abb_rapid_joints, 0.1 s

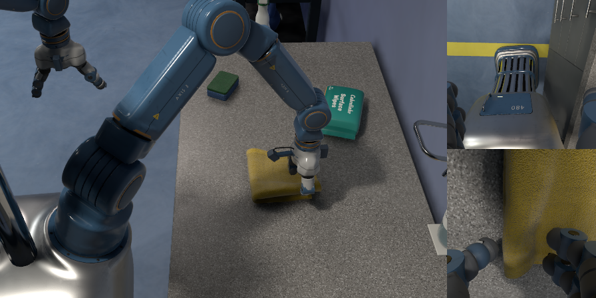R joints 34 33 -44 103 27 35 -89, 204 -595 63, 0 0 -100, 100 0 0, 44, tips 0 -34 116, 15 33 117, -15 33 117. L joints -49 31 -13 104 -11 58 134, 374 -65 260, 0 0 -100, 0 -100 0, 115, tips 0 72 116, 15 -71 117, -15 -71 117. Torso joints 288. Camera -643 -330 1036, 70 -6 -71, -10 -100 -1
T_ROB_R: MoveAbsJ [34.2,32.9,-43.7,103.1,27.0,34.9,-89.2], vmax, fine, tool0;
T_ROB_R: g_MoveTo 44.4;
T_ROB_R: Set_thumb [0.0,-34.1,115.8];
T_ROB_R: Set_index [15.4,32.8,117.2];
T_ROB_R: Set_middle [-15.4,33.0,117.4];
T_ROB_L: MoveAbsJ [-49.5,31.5,-13.1,104.3,-10.6,57.8,134.2], vmax, fine, tool0;
T_ROB_L: g_MoveTo 114.6;
T_ROB_L: Set_thumb [0.0,72.0,115.6];
T_ROB_L: Set_index [15.2,-70.6,117.3];
T_ROB_L: Set_middle [-15.2,-70.6,117.3];
Set_torso [287.9];

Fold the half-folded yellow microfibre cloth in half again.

T_ROB_R: MoveAbsJ [35.8,34.4,-42.1,102.8,28.2,33.5,-90.1], vmax, fine, tool0;
T_ROB_R: g_MoveTo 39.8;
T_ROB_R: Set_thumb [0.0,-32.1,115.8];
T_ROB_R: Set_index [15.4,31.8,117.2];
T_ROB_R: Set_middle [-15.4,31.0,117.4];
T_ROB_L: MoveAbsJ [-49.5,31.6,-13.1,104.2,-10.6,57.8,134.2], vmax, fine, tool0;
